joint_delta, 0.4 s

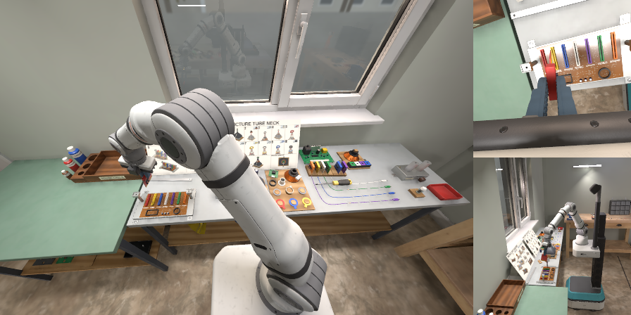R joints -54 32 91 -1 42 64, 434 511 240, 16 20 -97, -14 -96 -22, 11. Torso joints 479. Base. Camera 4 146 771, 69 -4 -72, -5 -100 0

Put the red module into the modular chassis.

R455691243495704449489 B500500500
